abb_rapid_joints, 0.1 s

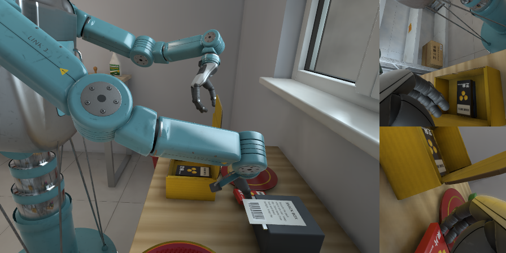R joints 55 20 -36 37 84 -59 -110, 623 -225 749, 38 1 -93, 3 100 2, 48, tips 15 15 124, 22 80 125, 4 77 125. L joints 71 5 -46 54 77 -94 -113, 565 22 928, 34 -21 -92, 78 60 15, 43, tips 15 -18 124, 21 -76 125, 4 -77 125. Torso joints 301. Base. Camera 377 -707 1134, 16 92 -35, 99 -15 4
T_ROB_R: MoveAbsJ [54.7,20.4,-36.4,37.1,83.5,-59.0,-109.8], vmax, fine, tool0;
T_ROB_R: g_MoveTo 48.4;
T_ROB_R: Set_thumb [14.9,15.2,124.3];
T_ROB_R: Set_index [21.7,79.9,125.4];
T_ROB_R: Set_middle [3.8,77.3,124.5];
T_ROB_L: MoveAbsJ [71.4,5.1,-45.8,54.5,77.2,-94.5,-112.9], vmax, fine, tool0;
T_ROB_L: g_MoveTo 43.4;
T_ROB_L: Set_thumb [15.3,-17.9,124.1];
T_ROB_L: Set_index [21.0,-76.1,125.4];
T_ROB_L: Set_middle [4.0,-76.5,125.5];
Set_torso [301.2];
Set_base [0.0,0.0,0.0];

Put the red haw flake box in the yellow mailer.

T_ROB_R: MoveAbsJ [53.9,23.3,-36.9,45.2,82.2,-60.7,-103.4], vmax, fine, tool0;
T_ROB_R: g_MoveTo 33.4;
T_ROB_R: Set_thumb [15.3,25.6,123.5];
T_ROB_R: Set_index [21.1,72.8,124.5];
T_ROB_R: Set_middle [3.9,75.0,124.1];
T_ROB_L: g_MoveTo 44.2;
T_ROB_L: Set_thumb [15.3,-16.9,124.2];
T_ROB_L: Set_index [20.7,-76.6,125.5];
T_ROB_L: Set_middle [4.0,-76.4,125.9];
